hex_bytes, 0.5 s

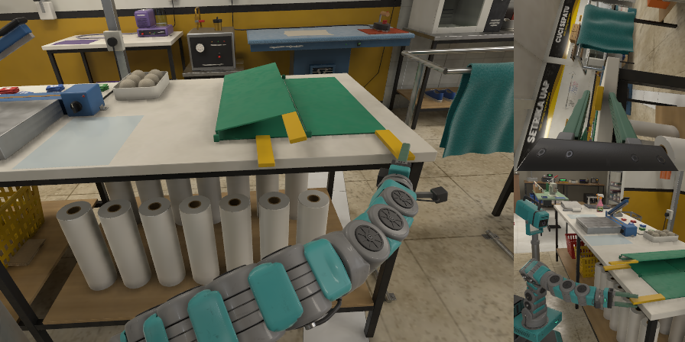R 352 378 674, 47 -5 88, 6 100 2, 35. Camera 1244, -1 52 85, 100 3 0

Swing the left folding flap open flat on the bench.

7057B661D7E47B57F8605
